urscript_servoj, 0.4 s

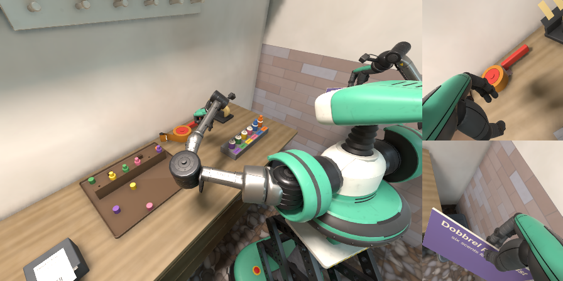R joints 130 87 -73 117 -95 107 -136, 395 -394 342, 0 0 -100, 94 -33 0, 0, tips 16 39 124, 25 52 126, 6 52 125, -10 43 56, -22 42 51. L joints 93 63 -69 108 58 -88 65, 567 289 170, 2 -2 -100, -92 -40 -1, 42, tips 15 -18 124, 24 -75 126, 6 -75 126, -10 -40 66, -21 -39 59. Torso joints 211. Base. Camera -177 538 717, 72 -27 -63, -34 -94 2
servoj([2.2689, 1.5177, -1.2740, 2.0428, -1.6614, 1.8597, -2.3763]) # right
rq_move(255) # right
set_thumb([0.016, 0.039, 0.124]) # right
set_index([0.025, 0.052, 0.126]) # right
set_middle([0.006, 0.052, 0.125]) # right
set_ring([-0.010, 0.043, 0.056]) # right
set_little([-0.022, 0.042, 0.051]) # right
servoj([1.6182, 1.0920, -1.2074, 1.8826, 1.0046, -1.5425, 1.1306]) # left
rq_move(144) # left
set_thumb([0.015, -0.018, 0.124]) # left
set_index([0.024, -0.075, 0.126]) # left
set_middle([0.006, -0.075, 0.126]) # left
set_ring([-0.010, -0.040, 0.066]) # left
set_little([-0.021, -0.039, 0.059]) # left
set_torso([0.211])
set_base([0.000, 0.000, 0.0000])

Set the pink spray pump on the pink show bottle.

servoj([2.2642, 1.5213, -1.2783, 2.0470, -1.6636, 1.8542, -2.3754]) # right
set_thumb([0.017, 0.057, 0.117]) # right
set_index([0.022, 0.043, 0.123]) # right
set_middle([0.006, 0.044, 0.121]) # right
set_little([-0.021, 0.042, 0.051]) # right
servoj([1.5889, 1.2888, -1.1887, 1.8248, 1.0520, -1.4551, 0.9976]) # left
rq_move(143) # left
set_thumb([0.015, -0.018, 0.125]) # left
set_torso([0.213])
set_base([0.000, 0.000, -0.0005])
